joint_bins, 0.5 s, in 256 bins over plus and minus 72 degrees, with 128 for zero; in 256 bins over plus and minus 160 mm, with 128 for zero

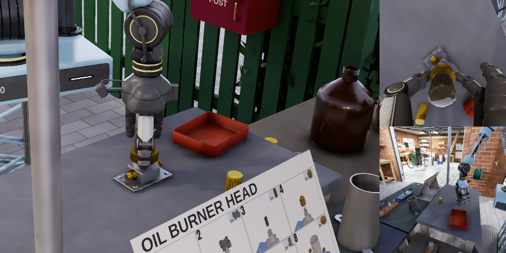R joints 10 21 36 136 -26 29 -105, 463 165 70, 0 0 -100, -88 47 0, 52, tips 0 -39 176, 30 95 176, 0 36 178, -30 94 176. Torso joints 486. Camera 1458 -407 688, -74 51 -44, 54 84 7

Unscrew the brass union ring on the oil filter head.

146 135 150 128 110 134 51 61 128 128 128 128 128 128 128 128 128 128 128 128 128
